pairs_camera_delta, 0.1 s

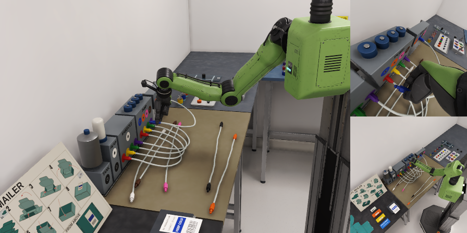R -76 18 1658, -16 97 15, 12 -13 98, 8, tips 14 32 124, 23 55 126, 7 55 125, -10 43 56. Base. Camera 1720, -6 -90 -43

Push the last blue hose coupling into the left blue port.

position x=-8 y=-16 z=+2 rotation rx=-0.3 ry=+6.9 rz=+2.7 grip=-8 thumb thumb_x=+3 thumb_y=+22 thumb_z=-8 index index_x=-3 index_y=-13 index_z=-5 middle middle_x=-2 middle_y=-9 middle_z=-5 ring ring_x=+0 ring_y=+0 ring_z=+0 | base forward=+0 left=+0 turn_left=+0.0
